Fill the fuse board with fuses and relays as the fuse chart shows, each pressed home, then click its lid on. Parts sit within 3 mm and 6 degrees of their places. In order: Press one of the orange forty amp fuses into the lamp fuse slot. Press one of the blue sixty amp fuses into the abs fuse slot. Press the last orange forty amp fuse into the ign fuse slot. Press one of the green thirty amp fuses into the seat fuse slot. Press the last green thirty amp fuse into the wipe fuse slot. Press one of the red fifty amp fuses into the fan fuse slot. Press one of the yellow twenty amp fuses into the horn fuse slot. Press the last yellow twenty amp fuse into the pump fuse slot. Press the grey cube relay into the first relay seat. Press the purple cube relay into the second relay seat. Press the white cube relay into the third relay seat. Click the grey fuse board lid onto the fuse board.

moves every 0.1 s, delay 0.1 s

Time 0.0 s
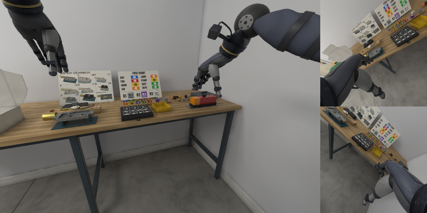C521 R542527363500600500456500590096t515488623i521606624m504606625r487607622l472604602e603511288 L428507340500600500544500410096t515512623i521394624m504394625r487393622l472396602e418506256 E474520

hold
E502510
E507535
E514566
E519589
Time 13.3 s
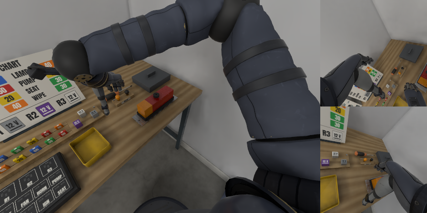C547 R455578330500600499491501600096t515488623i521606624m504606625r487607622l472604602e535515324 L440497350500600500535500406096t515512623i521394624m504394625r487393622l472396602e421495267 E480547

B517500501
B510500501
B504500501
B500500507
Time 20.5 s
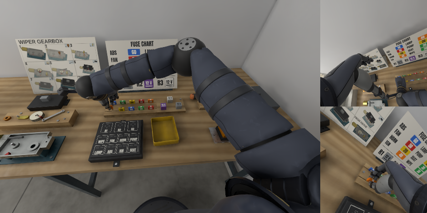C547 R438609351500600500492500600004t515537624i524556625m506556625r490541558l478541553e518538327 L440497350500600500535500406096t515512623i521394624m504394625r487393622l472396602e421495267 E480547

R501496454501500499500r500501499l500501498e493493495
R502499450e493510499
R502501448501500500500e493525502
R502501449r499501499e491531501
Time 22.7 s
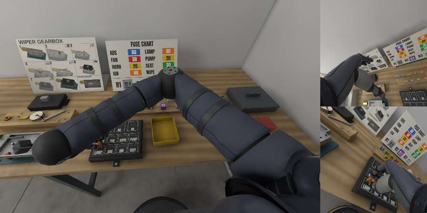C547 R440612303500600499492501600004t515537624i524556625m506556625r489542556l478542551e508555324 L440497350500600500535500406096t515512623i521394624m504394625r487393622l472396602e421495268 E480547

hold
hold
R500505500t504529486i497484493m499486493l501500501
R500509500t507543473i495476487m499479487r500500501
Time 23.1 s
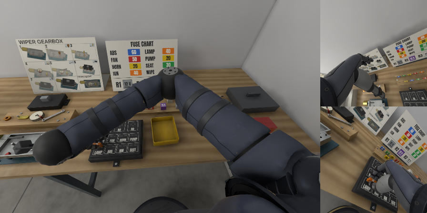C547 R440612304500600499492501600004t515537624i524555625m506556625r489542556l478542551e508556324 L440497350500600500535500406096t515512623i521394624m504394625r487393622l472396602e421495268 E480547

R500512500t508546469i494474486m499477485r500501500
R501516499
R501519500l500500499e500515499
R500516500e500514499
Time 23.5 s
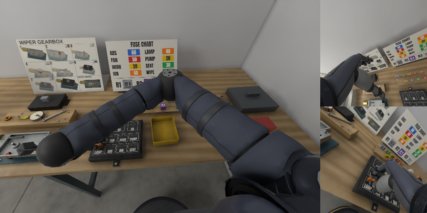C547 R439615304500600500492500600002t515538623i523555625m506555624r490543557l478542552e507557324 L440496350500600500535500406096t515512623i521394624m504394625r487393622l472396602e420495268 E480547

R500515500
hold
hold
R500507500t503526488i497486494m499488494
R500499500t500499500i500499500m500499500
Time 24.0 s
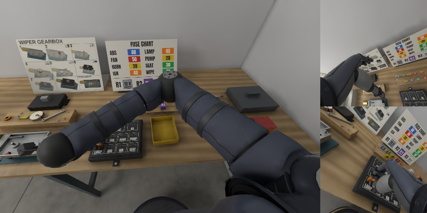C547 R439614304499600500492500600002t515538623i523555625m506555624r490543556l478542551e507559324 L440496350500600500535500406096t515512623i521394624m504394625r487393622l472396602e420495268 E480547

R500492501t500498500i500501500m500501500
R501486502t500498500i500503500m500502500
R505481510t500499499i500504499m500504499
R511483523t500495500i500508500m500508500r500499502l500499501
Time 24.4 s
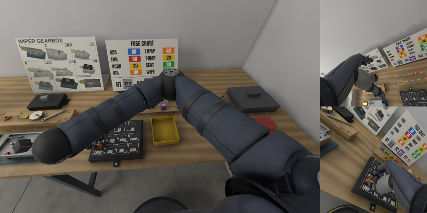C547 R440610304500600499492501600008t515534624i523557625m507557624r490543556l478542551e509557324 L440496350500600500535500406096t515512623i521394624m504394625r487393622l472396602e422495267 E480547

R516491536t500492500i500509500m500508500r500500504l501497503e529482515
R519498544t500494501m500506501r500499504l501498505e533478515
R521500547e536483514
R521500547m500502501r500497504l500500502
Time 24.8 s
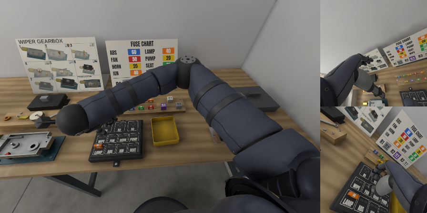C547 R447607320501600499492501600023t514527624i523566625m507566625r490542560l479539555e519550329 L440496350500600500535500406096t515512623i521394624m504394625r487393622l472396602e421495267 E480547

R521499547501500500500r500498504l500500502
R521500546i501500500
R521502545r500500502l501500502
R520504544r500500502
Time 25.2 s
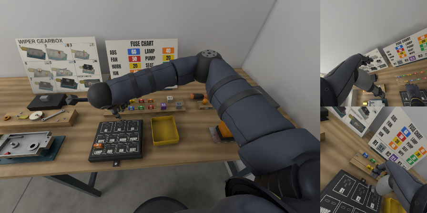C547 R456607340501600500492500600025t515527624i524567625m507567625r490540564l478539557e534548334 L440496350500600500535500406096t515512623i521394624m504394625r487393622l472396602e421495267 E480547

R517507537l500500502
R513510528l500500502
R507510517
R503509508501500501500
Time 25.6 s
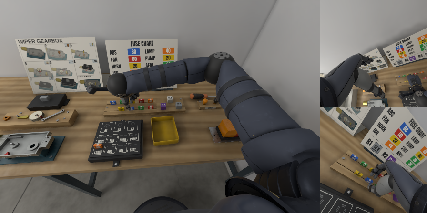C547 R463610355501600500492501600025t515527624i524567625m507567625r490540566l478539559e544551335 L440496350500600500535500406096t515512623i521394624m504394625r487393622l472396602e421495267 E480547

hold
hold
hold
R500500500
R500501500t500504500i500497500m500496500
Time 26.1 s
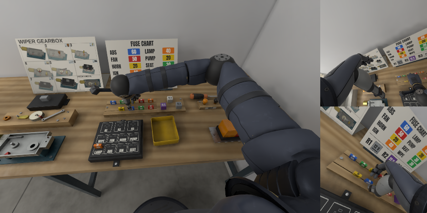C547 R463612356500600500492500600025t515527624i524567625m507567625r490540566l478539560e546552336 L440496350500600500535500406096t515512623i521394624m504394625r487393622l472396602e421495267 E480547

R500506500i500496500m500495500
R501511500t500504500i500496500m500495500
R501513500t500504500i500496500m500495500
R500511500t500504500i500496500m500495500
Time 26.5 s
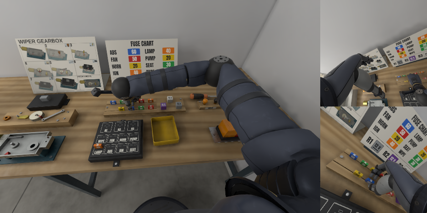C547 R463615356500600500492500600016t515531624i524563625m507562625r490540566l478539560e546553336 L440496350500600500535500406096t515512623i521394624m504394625r487393622l472396602e421495267 E480547

R500506500t500504500i500495500m500495500
Rt500504500i500495500m500495500
Rt500504500i500495500m500494500
Rt500499500i499495500m500499500
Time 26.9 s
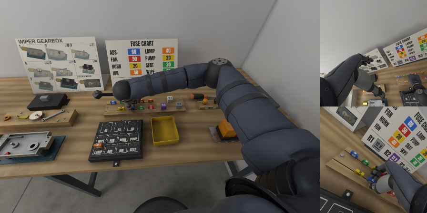C547 R463617356500600500492500600007t515535624i524558625m507557626r490540566l478539560e546555336 L440496350500600500535500406096t515512623i521394624m504394625r487393622l472396602e421495267 E480547

Rt501505498i499498499m499497498
Rt501512496i498496498m499494497r500500498l501500498
Rt502520493i498494497m499491496r500500497
Ri499493497m499491495l501500497
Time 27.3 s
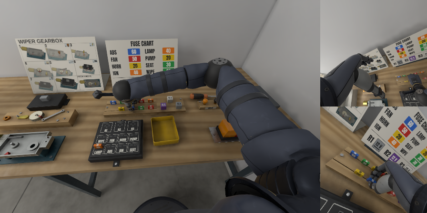C547 R463617356500600500492500600005t515536624i523556625m506556626r490540565l479539559e546555335 L440496350500600500535500406096t515512623i521394624m504394625r487393622l472396602e421495267 E480547

R500495499i499492497m499490495r500500497l501500497
R500490499i499491497r500500497
R499481497r500500497l500500498
R498476492i498492497r500500497l500500498
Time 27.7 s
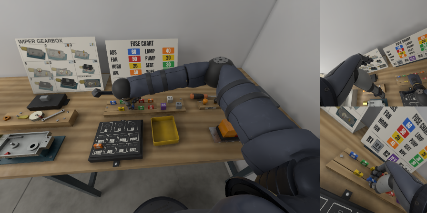C547 R463614356500600500492500600004t515537624i524556625m506556625r490540562l479539555e546554335 L440496350500600500535500406096t515512623i521394624m504394625r487393622l472396602e421495267 E480547

R495480478
R491489464r500501497l500501498
R488496454e480498498
R488499450501500500500e476499497
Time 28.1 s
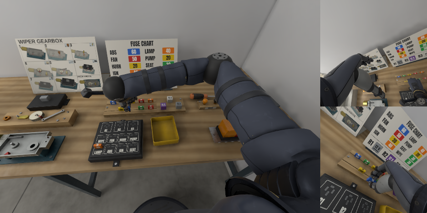C547 R461607345500600501492499600004t515537624i523556625m506555625r490540558l479540553e543551335 L440496350500600500535500406096t515512623i521394624m504394625r487393622l472396602e421495267 E480547

R488501449r500501499l500501499e471499495
R488501449501500499500
R488500449e467500492
R489500451500500500500r500501499l500501499e465497489
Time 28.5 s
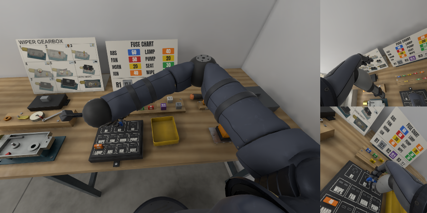C547 R456608323500600502492498600004t515537624i523556625m506555625r490541557l478541552e531552333 L440497350500600500535500406096t515512623i521394624m504394625r487393622l472396602e420495267 E480547

R491502458e468498488
R492503466500500500500
R495504478t501517494r499501499
R497504488
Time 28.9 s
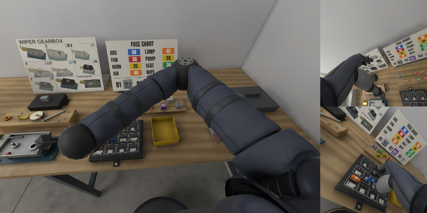C547 R452609306500600503492497600004t515537624i523556625m506555625r490542556l478542551e518551329 L440497350500600500535500406096t515512623i521394624m504394625r487393622l472396602e421495268 E480547

R499503495
hold
R500500500
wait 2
R500501501499498500500e501496500
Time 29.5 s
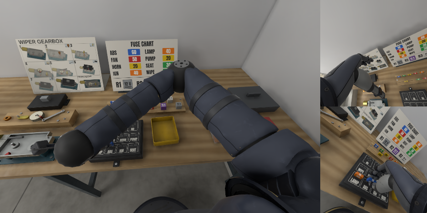C547 R451610304500600502492498600004t515537624i523556625m506555625r490543556l478542551e515553328 L440497350500600500535500406096t515512623i521394624m504394625r487393622l472396602e421495267 E480547

R499503501497497500500e503492501
R500504501498497500500
R500505501e501494500
R500505500e500496500
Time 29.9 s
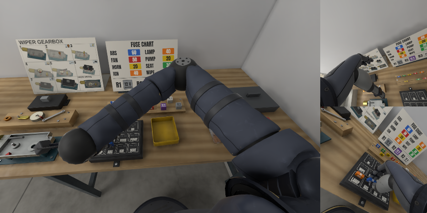C547 R451612304500600500488500599004t515537624i523556625m506555625r490543556l478542551e516551328 L440497350500600500535500406096t515512623i521394624m504394625r487393622l472396602e420495267 E480547

R500505500e500499500
hold
R500503500
hold
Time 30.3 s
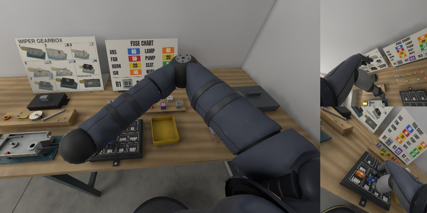C547 R451611304500600500488500599004t514537624i523556625m506555625r490543556l478542551e516549328 L440496350500600500535500406096t515512623i521394624m504394625r487393622l472396602e422495268 E480547

hold
R500502500t501523491i498490496m499489494
R500503500t504537480i497482491m499481489r500500501l501499501
R500507500t507546470i495476488m498476485
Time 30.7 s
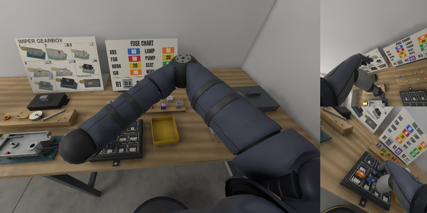C547 R451612304500600500488500599003t514537624i523556625m506555625r490543556l478542551e516549328 L440496350500600500535500406096t515512623i521394624m504394625r487393622l472396602e422495268 E480547

R500512500t507546469i493477488m499476485
R500516499t507547469i491479489r500501499l500501499
R500517500i493477487e500516500 Le499500500
Rt509546469i494476487m498476484e500514500
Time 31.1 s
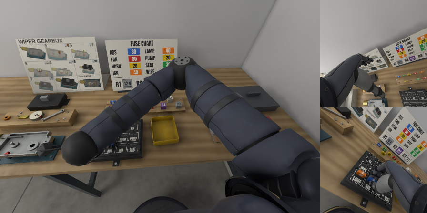C547 R451614305499600501489499599002t514538623i523556625m506555625r490543556l478542551e516550328 L440496350500600500535500406096t515512623i521394624m504394625r487393622l472396602e421495268 E480547

R501515501
hold
hold
R500507500t506537480i496482492m498482490
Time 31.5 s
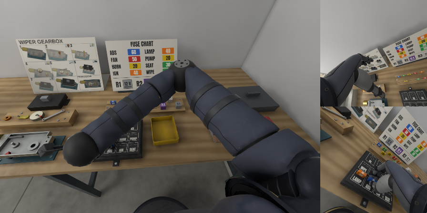C547 R450614305499600501489499599002t514538623i524555625m506554624r490543556l478542551e516552329 L440496350500600500535500406096t515512623i521394624m504394625r487393622l472396602e420495268 E480547

R500499500t502514495i498494498m499493497
R500491500t499500500i499501500m499500500
R500484502t498499500i497502500m499502500e502482500
R507480513t499498499i499503499m500503499e513472504
